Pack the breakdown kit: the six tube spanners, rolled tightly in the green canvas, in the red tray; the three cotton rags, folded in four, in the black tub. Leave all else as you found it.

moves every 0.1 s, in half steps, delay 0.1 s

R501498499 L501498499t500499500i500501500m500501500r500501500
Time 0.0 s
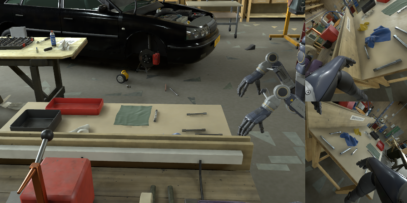C525 R643686650500600500402500481096t515488623i521606624m504606625r487607622l472604602e706694632 L616694556500600500598500519096t515512623i521394624m504394625r487393622l472396602e695689526

L500502503t500491501i500509501m500509500r500509500l500507504
L496510510500502500500t500488501i500513501m500512500r500512500l500509505
R504500498 L491516519500506500500t500485501i500514501m500512500r500512500l501509504
L488520525500506500500t500487500i500512500m500512500r500512500l501510504
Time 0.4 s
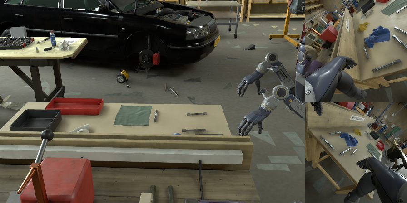C525 R643686650500600500402500481096t515488623i521606624m504606625r487607622l472604602e706694632 L615696559500600500598500517078t515500624i521408626m504405625r488405622l472404607e694689527

L487522526501506501500t500488500i500511500m500512500r500512500l500508502
L486522527501508501500t500487500i500511500m500512500r500512500l500513501
L487522529501508501500t500489500i500510500m500512500r500512500l500512500
L487522529500506500500t500495500i500502500m500501500r500506500l500506500
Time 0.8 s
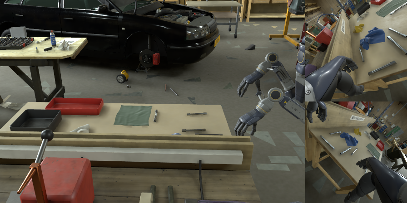C525 R643686650500600500402500481096t515488623i521606624m504606625r487607622l472604602e706694631 L611701565500600500599500512047t515484625i521422626m504421625r488420622l473420609e693688528

L486522527500506500500t501482497i500509499m500504499r500505500l500503500
L484522526501508501500t500499500i500503500m500501500r500502500l500502500
L487522526501508501500t501487497i500511498m500508499
L487524526500508500500t499507501i500498500m500503500
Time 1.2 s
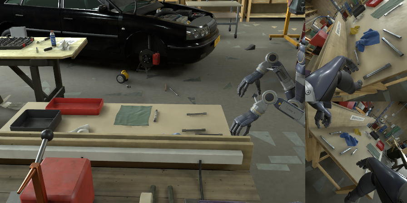C525 R643686650500600500402500481096t515488623i521606624m504606625r487607622l472604602e706694631 L607707571500600500600500507033t516475623i521429625m504425625r488425622l472423609e691687529

L487524526500508500500
L488526525501508501500
L490528523
L491530519500502503500
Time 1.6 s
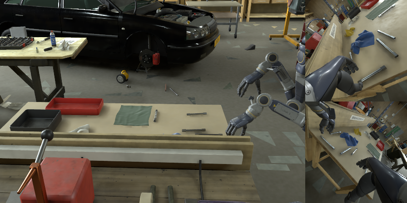C525 R643686650500600500402500481096t515488623i521606624m504606625r487607622l472604602e706694631 L604713577501600500600499501039t515480624i521426625m504426625r488425622l472423609e690686531

L492532517500502503500
L495536514500502500500
L496534513500502500500
L498532509
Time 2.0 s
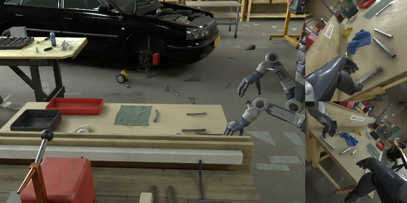C525 R643686650500600500402500481096t515488623i521606624m504606625r487607622l472604602e706694631 L602721581500600500600500500039t515481624i521426625m504426625r488425622l472423609e689685532

L499526507
L499518504
L501508501
L503502500
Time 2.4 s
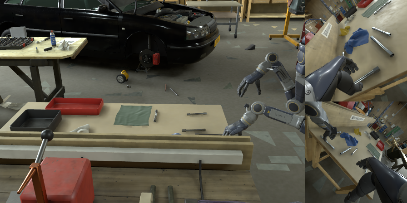C525 R643686650500600500402500481096t515488623i521606624m504606625r487607622l472604602e706694631 L602725582500600500600500500039t515481624i521426625m504426625r488425622l472423609e689685532

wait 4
L503498497
hold
L503498497
hold
hold
hold
L501504499500502500500
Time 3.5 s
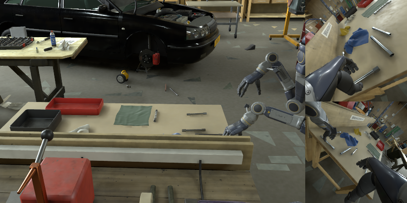C525 R643686650500600500402500481096t515488623i521606624m504606625r487607622l472604602e706694631 L602725582500600500600500500039t515481624i521426625m504426625r488425622l472423609e689685532

L501508499
L503510497
L501508499
L501508499
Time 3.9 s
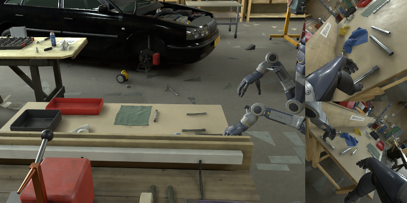C525 R643686650500600500402500481096t515488623i521606624m504606625r487607622l472604602e706694631 L602727582500600500600500499039t515481624i521426625m504426625r488425622l472423609e689685532

L503508500
L504510498
L501510499
L501508499
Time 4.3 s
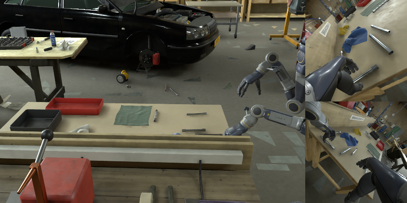C525 R643686650500600500402500481096t515488623i521606624m504606625r487607622l472604602e706694631 L602730582500600500600500499039t515481624i521426625m504426625r488425622l472423609e690686532

L501508499
L501510499
L501510499
L503508500
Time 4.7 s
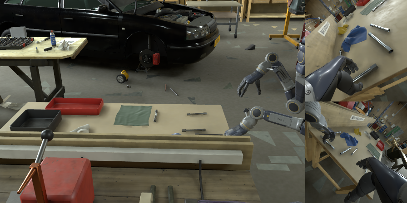C525 R643686650500600500402500481096t515488623i521606624m504606625r487607622l472604602e706694631 L602732582500600500600500499039t515481624i521426625m504426625r488425622l472423609e690686532

L503508500
L501508499
L503508497
L503508497
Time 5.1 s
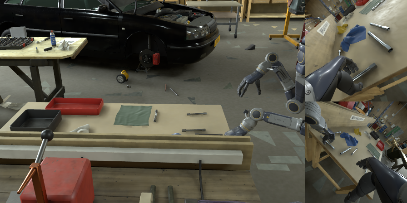C525 R643686650500600500402500481096t515488623i521606624m504606625r487607622l472604602e706694631 L602734582500600500600500499039t515481624i521426625m504426625r488425622l472423609e690686532

L501508499
L503506500
L501500499
Lt501499500
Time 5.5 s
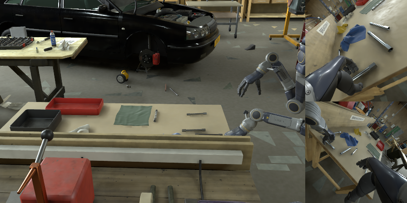C525 R643686650500600500402500481096t515488623i521606624m504606625r487607622l472604602e706694631 L602734582500600500600500499040t514481624i521426625m504426625r488425622l472423609e690685532

hold
Lt501499500
L504500498
hold
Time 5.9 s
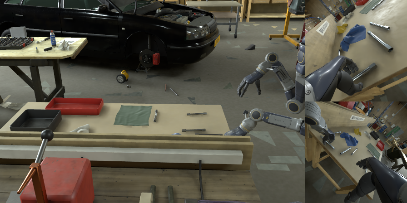C525 R643686650500600500402500481096t515488623i521606624m504606625r487607622l472604602e706694631 L602734582500600500600500499039t515481624i521426625m504426625r488425622l472423609e690686532

Lt501499500r500501500l500501500
L504498498t501495500i500504500m500504500r500505500l500505500
Ll500505500
Lt500496500i500504500m500504500r500505500l500505500
Lt500496500i500504500m500504500r500505500l500505500
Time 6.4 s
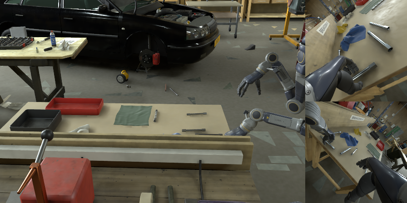C525 R643686650500600500402500481096t515488623i521606624m504606625r487607622l472604602e706694631 L602734582500600500600500499032t515476624i521429625m504430625r488429622l472428609e690686532

L501498499i500504500m500504500r500505500l500505500
Lt500496500i500504500m500504500r500505500l500505500
Lt500496500i500504500m500504500r500505500l500505500
Lt500496500i500504500m500504500r500505500l500505500
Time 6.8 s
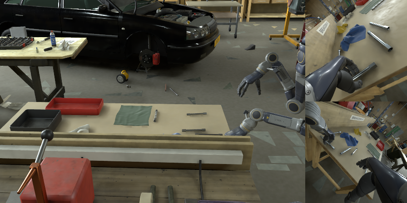C525 R643686650500600500402500481096t515488623i521606624m504606625r487607622l472604602e706694631 L602734582500600500600500499023t515473624i521434625m504434625r488436622l472434609e690686532

Lt500496500i500504500m500504500r500505500l500505500
Lt499496500i500505500m500504500r500505500l500505500
Lt499500500i500505500m500504500r500503500l500505500
Lt500498499i500501500m499500500r500501500l501502500
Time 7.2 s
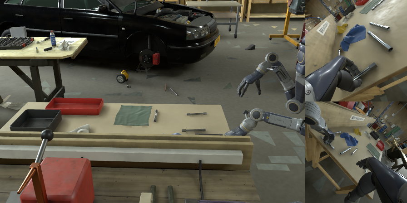C525 R643686650500600500402500481096t515488623i521606624m504606625r487607622l472604602e706694631 L602734582500600500600500499016t515470625i521438626m504439625r487441622l472440609e690686532

Lt501489497i500503498m500501499r500502499
L501494499t502480494i500507497m500502498r500503499
L501488499t502477492i499510496m501505497
L501480499t501480493i499511496
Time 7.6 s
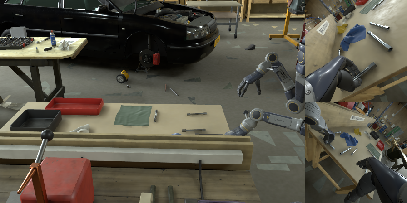C525 R643686650500600500402500481096t515488623i521606624m504606625r487607622l472604602e706694631 L602733582500600500600500499013t516467624i521438625m504439625r487442622l473442609e690686532

L503476497i499512496m500506498r501503499
L501472499t501484494i500513496r501503499
L503474500t501495498i500504499m500501500l500501500
L503474500t501494498i500505499m500501501r500501500
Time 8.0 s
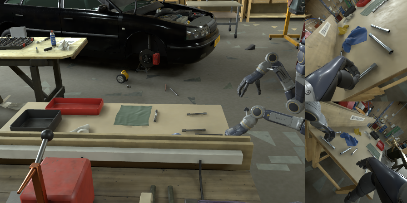C525 R643686650500600500402500481096t515488623i521606624m504606625r487607622l472604602e706694631 L602728582500600500600500499000t516454620i521445623m504445623r488445621l473442609e690685532

L501478499t499508505i500498502m500499503r499502501l500504500
L501486499t499506504i500500501m500501502r499503501l500505500
Lt499503503i500502501m500503501
Lt500497500i500503500m500505500r500502500l500502500
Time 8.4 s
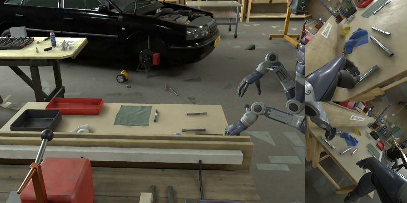C525 R643686650500600500402500481096t515488623i521606624m504606625r487607622l472604602e706694631 L602725582500600500600500499001t515460624i521444625m504445625r487448622l473446609e689685532

Lt500497500i500503500m500504500
L501498499t500502501i501497502m500501501
Lt500516503i501484503m500487503r501507494l501502499
Lt500532503i502462502m500471504r503516476l507512489
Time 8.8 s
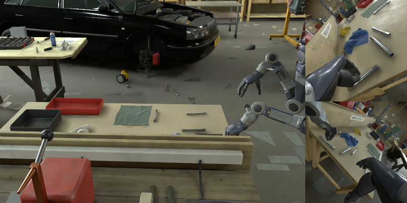C525 R643686650500600500402500481096t515488623i521606624m504606625r487607622l472604602e706694631 L602725582500600500600500499000t515460625i521443627m504448626r487449621l473447609e689685532

Lt501539500i502459498m502454500r503514457l510518469
Lt500537496m502459497r501503456l505511458
Lt500525496i501486497r500496474l499500466
Li501489497l499496484
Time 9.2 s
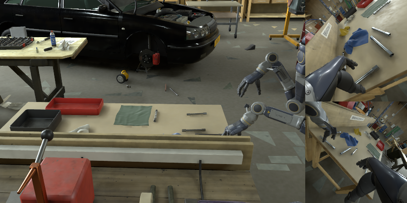C525 R643686650500600500402500481096t515488623i521606624m504606625r487607622l472604602e706694631 L602725582500600500600500499086t515503625i523404627m506399627r491463572l480465571e689685532

Ll500499496
Lr499498497l500499497
hold
Lt500491501i500505501m500505500
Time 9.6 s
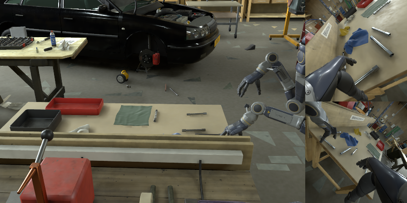C525 R643686650500600500402500481096t515488623i521606624m504606625r487607622l472604602e706694631 L602725582500600500600500499096t515512623i524394624m506394626r490460567l479461561e689685532

L504500498t500484501i500512501m500512500r500500499
L504504498t500485501i500513501
L501506499500498500500t500488500i500511500m500511500
L501506499t500486500i500511500m500512500
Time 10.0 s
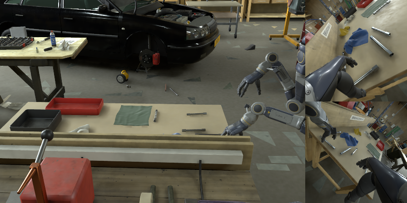C525 R643686650500600500402500481096t515488623i521606624m504606625r487607622l472604602e706694631 L602726582500600500600500499075t515496624i524408626m506405626r490460566l479461560e689685532

L501504499501498501500t500486500i500510500m500512500
L503506500t500488500i500511500m500512500
L503506500500498500500t500497500i500511500m500512500
L501506499t500498500i500505500m500505500
